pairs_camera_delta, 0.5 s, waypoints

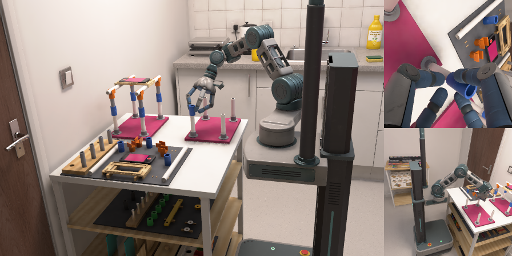R 20 -90 1885, -38 92 -6, -92 -38 0, 29, tips 0 -20 153, 26 0 157, 0 28 157, -14 0 151. Base. Camera 1578, -6 -92 -38

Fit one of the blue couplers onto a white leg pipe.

position x=+0 y=+9 z=+4 rotation rx=+0.1 ry=+0.1 rz=+0.0 grip=-14 thumb thumb_x=+0 thumb_y=+0 thumb_z=+0 index index_x=-16 index_y=+0 index_z=-7 middle middle_x=+0 middle_y=-16 middle_z=-7 ring ring_x=+0 ring_y=+0 ring_z=+0 | base forward=+0 left=+0 turn_left=+0.0
